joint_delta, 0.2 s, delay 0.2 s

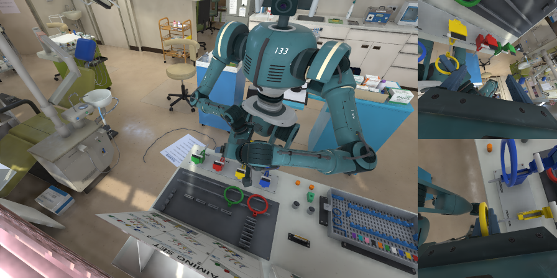R joints 30 14 -68 114 51 -82 -30, 242 98 893, -18 50 -85, 94 34 0, 6. L joints 52 40 -53 96 105 -86 84, 419 92 1016, -29 -65 -70, 66 -67 34, 88. Torso joints 473. Base. Camera 813 362 1533, -53 -50 -69, -69 73 0

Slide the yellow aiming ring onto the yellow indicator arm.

R510494504480514502482494
